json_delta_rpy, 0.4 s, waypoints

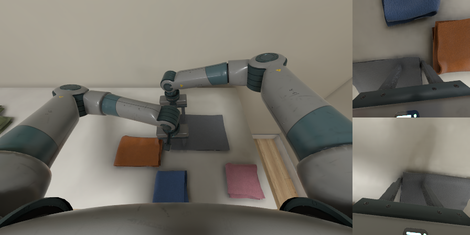R 567 -1 839, -7 -10 -99, -1 -99 10, 70. L 419 1 837, 7 -10 -99, 1 99 -10, 70. Base. Head 0 55. Camera 128 1 1488, 57 0 -82, 0 -100 0

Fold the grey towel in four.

{"right": {"position": {"x": 0.0, "y": -8.9, "z": -1.4}, "rotation": {"roll": -1.6, "pitch": 0.1, "yaw": 0.0}, "grip": 0.41}, "left": {"position": {"x": 0.0, "y": -9.0, "z": -1.1}, "rotation": {"roll": -2.0, "pitch": 0.1, "yaw": 0.0}, "grip": 0.39}, "base": {"forward": 0.1, "left": 0.0, "turn_left": 0.0}, "head": {"pan": 0.0, "tilt": -0.1}}
